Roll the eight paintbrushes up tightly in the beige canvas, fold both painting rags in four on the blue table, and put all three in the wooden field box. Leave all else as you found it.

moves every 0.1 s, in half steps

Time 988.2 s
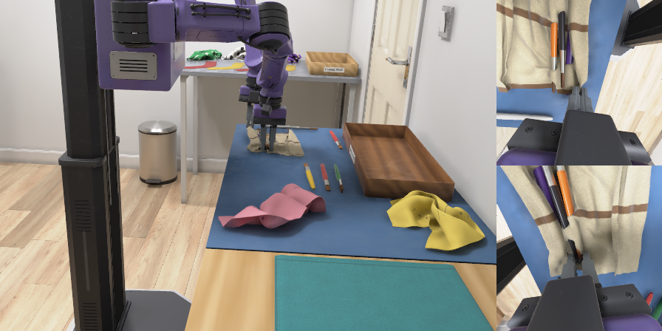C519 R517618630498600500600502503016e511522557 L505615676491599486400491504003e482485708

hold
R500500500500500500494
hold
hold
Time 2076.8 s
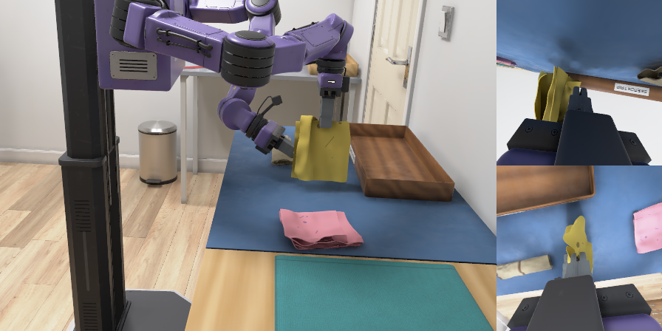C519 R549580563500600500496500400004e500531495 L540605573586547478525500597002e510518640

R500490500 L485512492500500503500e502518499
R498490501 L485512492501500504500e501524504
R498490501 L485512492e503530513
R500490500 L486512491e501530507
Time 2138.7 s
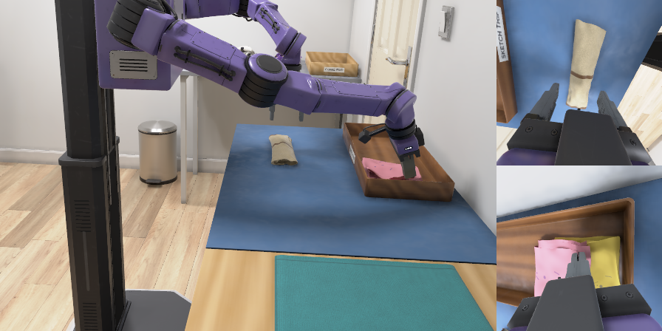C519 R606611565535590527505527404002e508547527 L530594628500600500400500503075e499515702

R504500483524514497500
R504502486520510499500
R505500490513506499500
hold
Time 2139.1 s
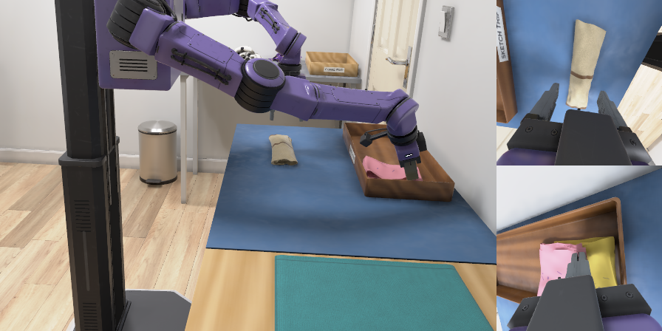C519 R607611563538586534499537407002e506549523 L530594628500600500400500503075e499515702

R500500500
hold
hold
hold
R500498494500500500510
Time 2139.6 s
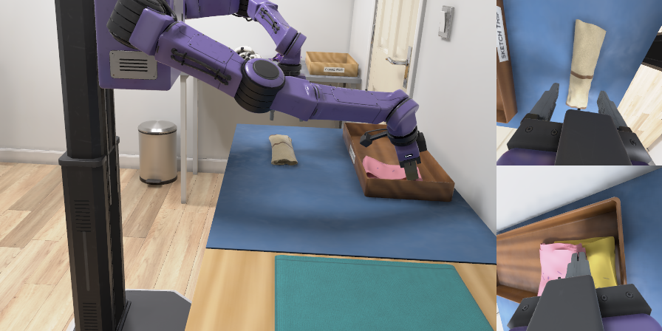C519 R607611563538586534499537407002e506549523 L530594628500600500400500503075e499515702

R499498487500500500514
R499496480497500500500
R498494473496500501504
R495486473493500501500
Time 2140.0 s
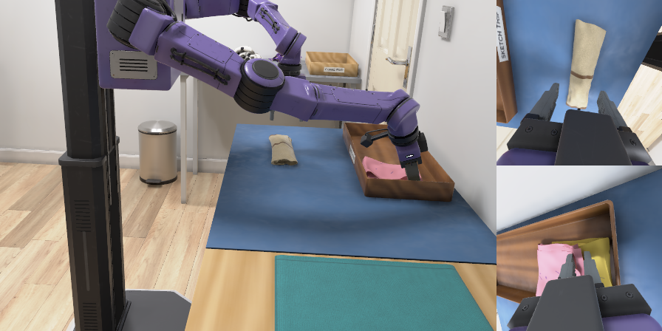C519 R607611561538586534499537407020e506548521 L530594628500600500400500503075e499515702

R495478476492500499500e496498477
R495472486492500499500e497498481
R493470492491498502508
R490458495491496505500
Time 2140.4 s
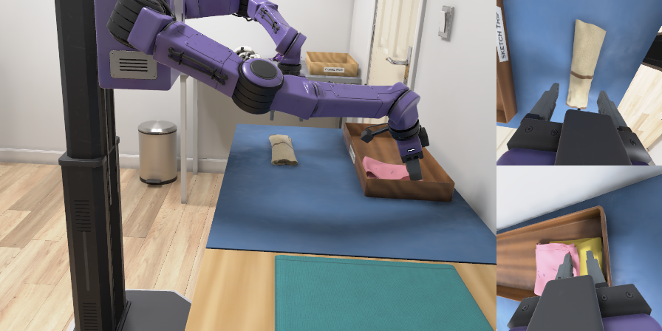C519 R606606557538588529500532405028e505548518 L530594628500600500400500503075e499515702

R486448493488492505505
R478442493488490505500
R470444489488486508503
R460452484488484508500e491488465
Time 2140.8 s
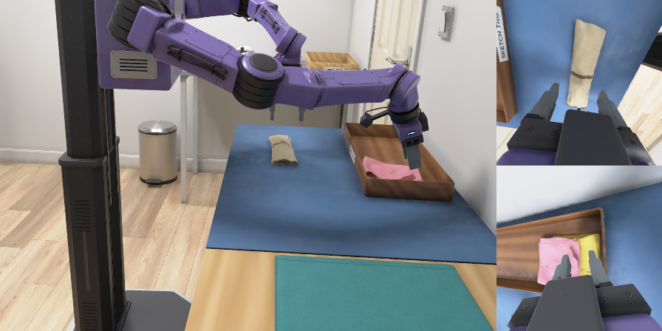C519 R603598556534591525504525403036e505544513 L530594628500600500400500503075e499515702

R452458481488482508503e487492461
R446466478489482509500e480496456
R443472478491484508500e479496455
R450482480492488507500
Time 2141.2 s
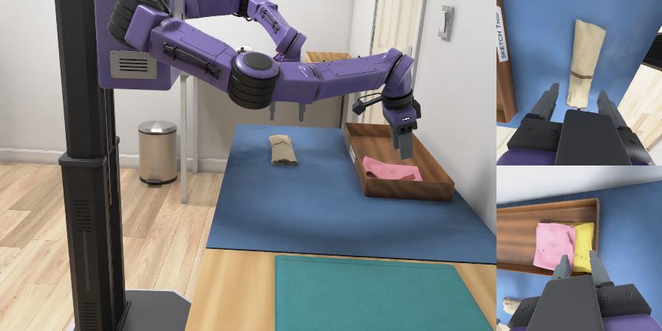C519 R596592553528593522511520403039e503543506 L530594628500600500400500503075e499515702

R460490484494490505500
R475496490
hold
hold
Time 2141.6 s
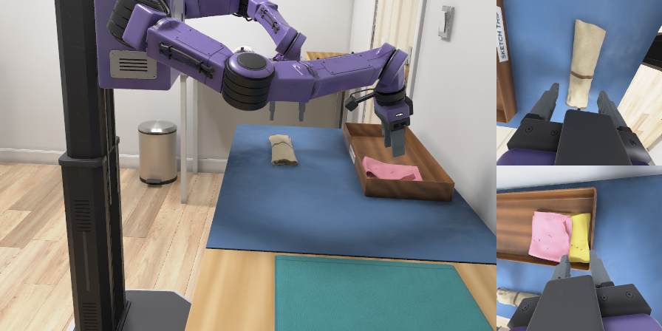C519 R589590550525595521516517403039e500543502 L530594628500600500400500503075e499515702

hold
hold
R493498495500498500503
R484498490497494500504
R466498479494490500500
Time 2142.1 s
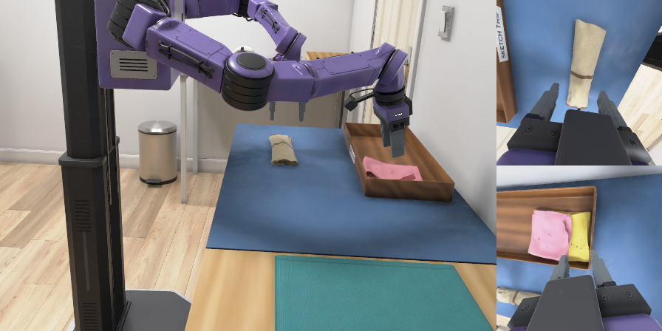C519 R588589550524595521517517403043e500543501 L530594628500600500400500503075e499515702

R450498470490484501500
R435496461487480501500e458500446
R427496455487478501505e452500441
R422496454486476499500e449496441
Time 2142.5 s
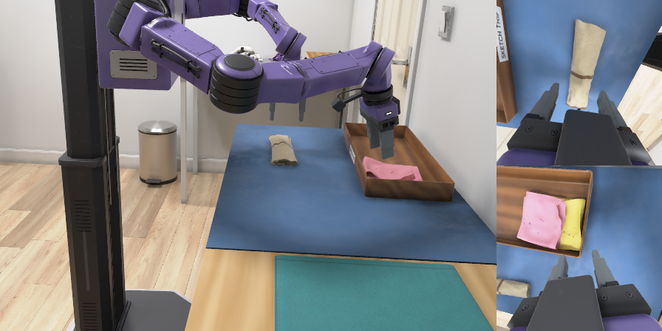C519 R580589545523596518526511404048e494542492 L530594628500600500400500503075e499515702

R422496454484476500500e447490442
R421494455486476502500e447486445
R420496453486476502505
R421496452486476502500
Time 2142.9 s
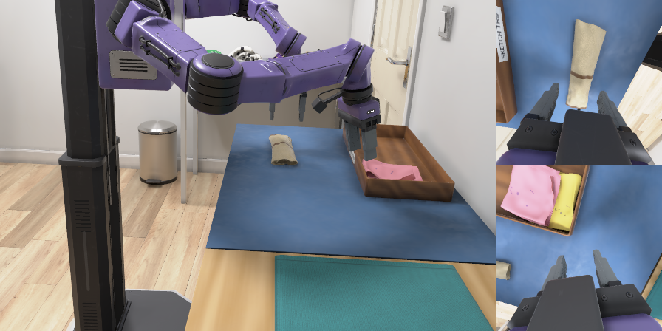C519 R567588537522597513539503408053e484540482 L530594628500600500400500503075e499515702

R421496452486476502500
R422496454486476502500
R422496454484476500505
R422496454484476500500e432476461
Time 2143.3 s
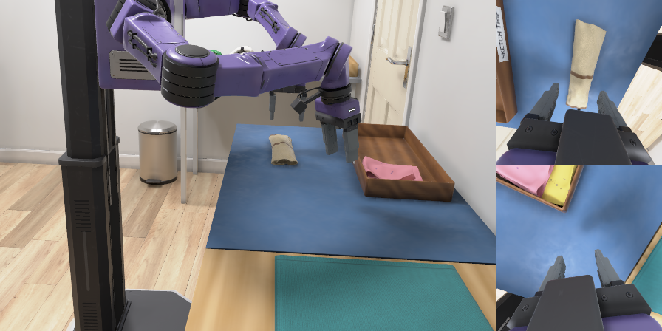C519 R554588529520598507551496414058e474536474 L530594628500600500400500503075e499515703

R422496454486476502500
R425496457486478502500
R433496460487480501500
R448496468490484501500
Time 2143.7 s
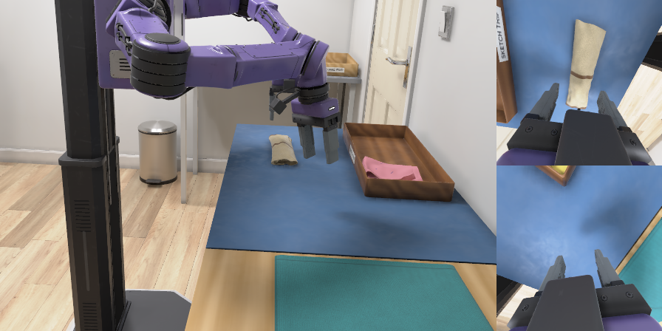C519 R540587520520598501563488423058e463530468 L530594628500600500400500503075e499515702

R465498478493488501503
hold
R492500497
hold
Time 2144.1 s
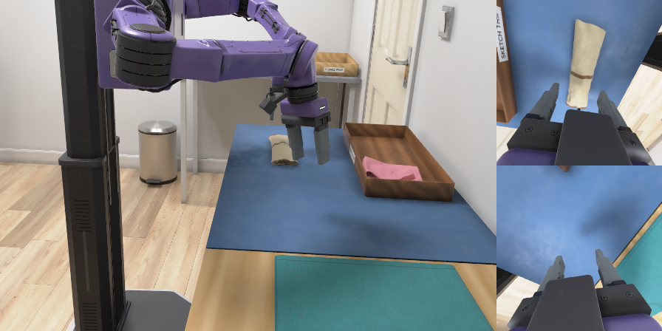C519 R536587517520598499567486427061e458527467 L530594628500600500400500503075e499515702

hold
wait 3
L498508501
L497518500500500500504e502516499
L494532500e503522497
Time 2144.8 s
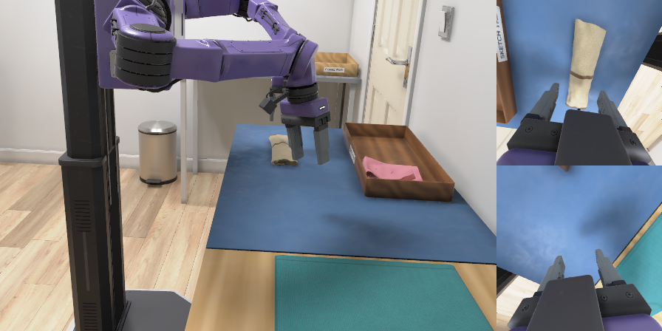C519 R536587517520598499567486427061e458527467 L530595628500600500400500503079e499515702

L493542501500498500504e503528497
L493548501
L493552501
L494552500500498500500
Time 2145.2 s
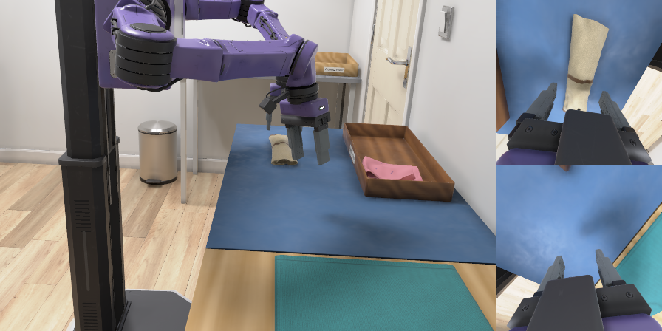C519 R536587517520598499567486427061e458527467 L529603628500600500400500502083e500520702

L497554500
L497552500
L498550501e503528492
L500542500e500526497
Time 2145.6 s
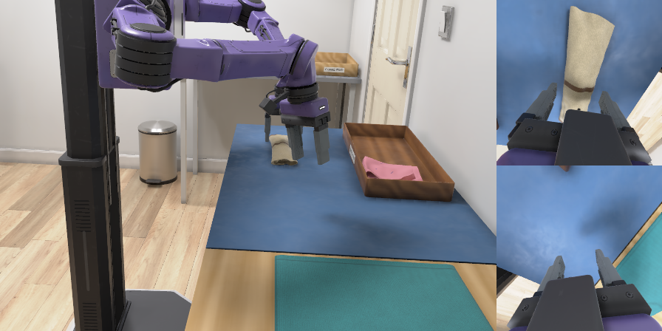C519 R536587517520598499567486427061e458527467 L529611628500600500400500501083e501524700

L498534501
L500526500
L500522500
L500516500
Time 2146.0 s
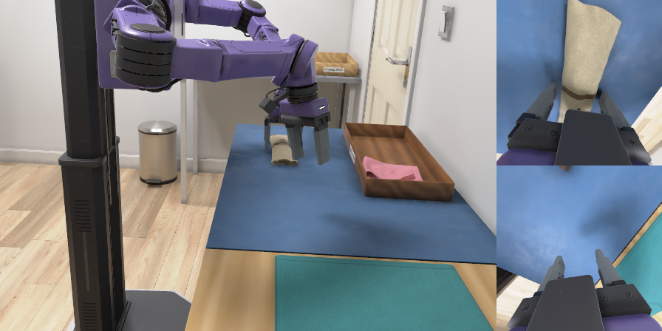C519 R536587517520598499567486427061e458527467 L529617628500600500400500501083e501527699

hold
hold
hold
hold
L500500500500500500497
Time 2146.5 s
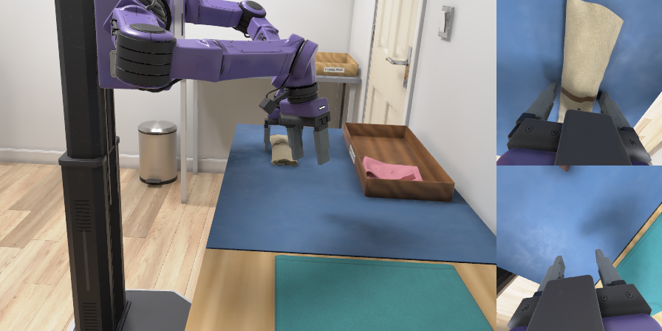C519 R536587517520598499567486427061e458527467 L529618628500600500400500501083e501528699

hold
L500500500500500500497
hold
L500500500500500500497
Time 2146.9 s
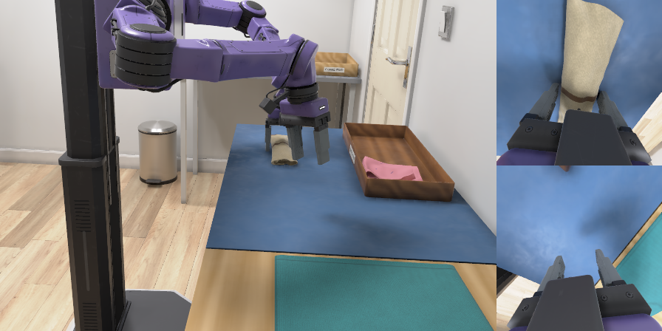C519 R536587517520598499567486427061e458527467 L529618628500600500400500501077e501528699

hold
L500500500500500500497
hold
L500498500500500500497
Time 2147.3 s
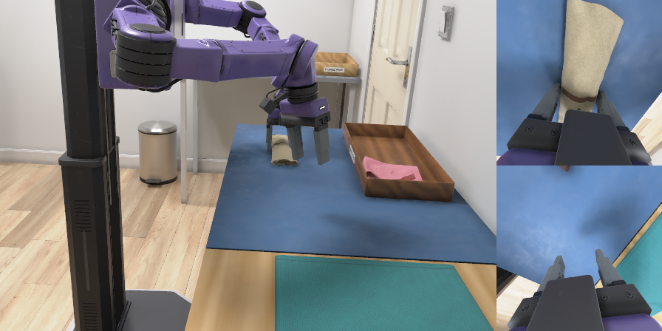C519 R536587517520598499567486427061e458527467 L529618628500600500400500501071e501528699

hold
L500500500500500500497
hold
L500500500500500500497
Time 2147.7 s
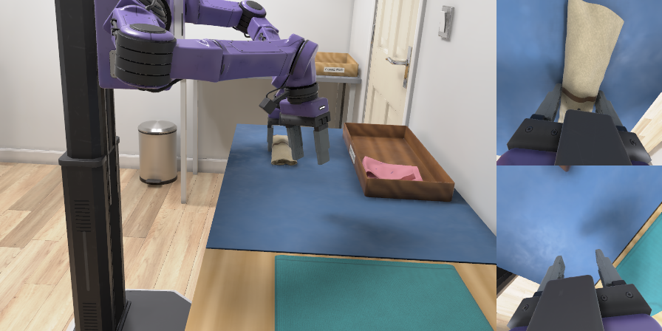C519 R536587517520598499567486427061e458527467 L529618628500600500400500501065e501528699

hold
L500500500500500500497
hold
hold
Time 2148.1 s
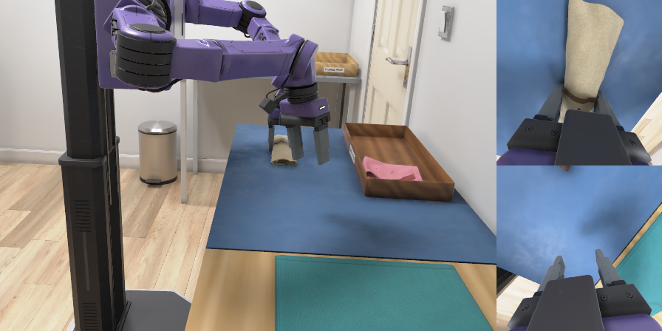C519 R536587517520598499567486427061e458527467 L529618628500600500400500501059e501527699

hold
L498500501500500500497
L498500501500500500509
hold
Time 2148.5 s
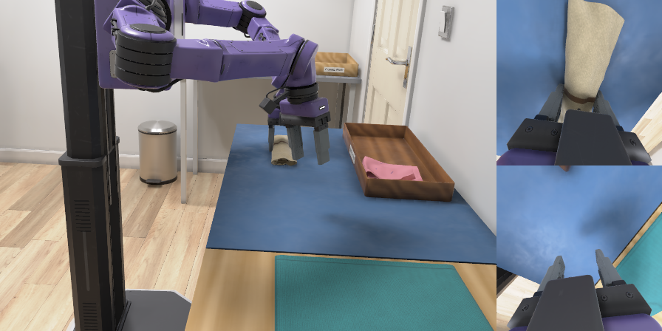C519 R536587517520598499567486427061e458527467 L529618628500600500400500501058e501527699

L500500500500500500497
hold
hold
hold
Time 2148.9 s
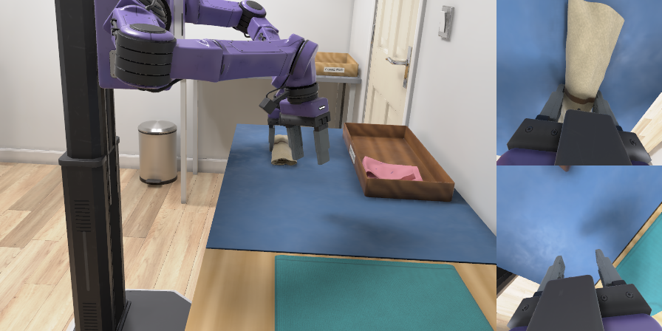C519 R536587517520598499567486427061e458527467 L529618628500600500400500501055e501527699

hold
L500500500500500500497
L500500500500500500496
hold
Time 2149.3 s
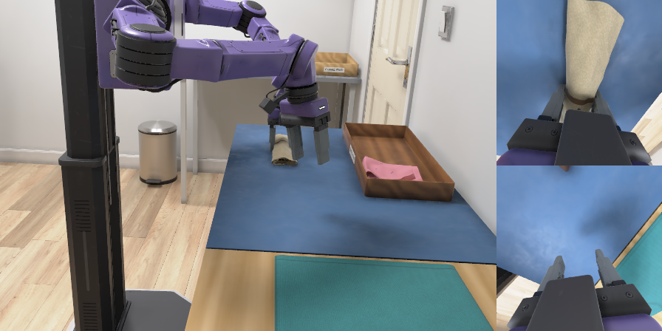C519 R536587517520598499567486427061e458527467 L529618628500600500400500501051e501527699

hold
L500500500500500500497
L500500500500500500496
hold
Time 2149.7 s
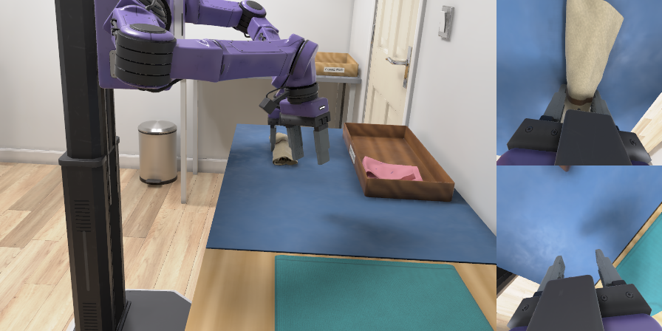C519 R536587517520598499567486427061e458527467 L529618628500600500400500501047e501527699

L500500500500500500497
hold
hold
hold
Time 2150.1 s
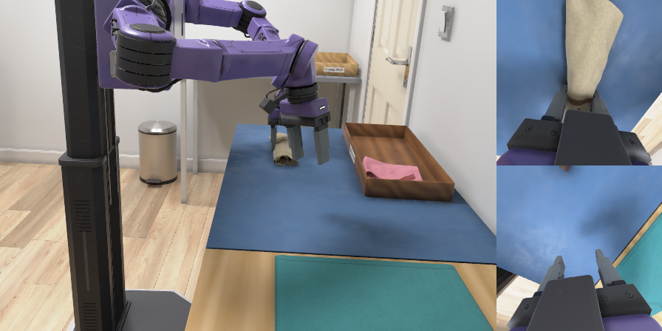C519 R536587517520598499567486427061e458527467 L529618628500600500400500501045e501527699

hold
L500498500500500500497
L499498498500500500509
L500500500500500500497
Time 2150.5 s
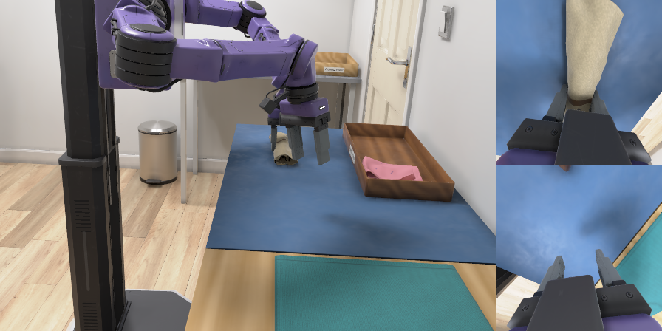C519 R536587517520598499567486427061e458527467 L529618628500600500400500501042e501527699

hold
L498500501
hold
hold
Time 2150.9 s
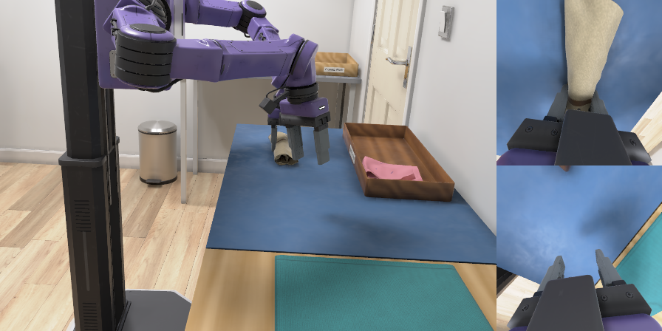C519 R536587517520598499567486427061e458527467 L529618628500600500400500501041e501527699

L500500500
hold
hold
hold
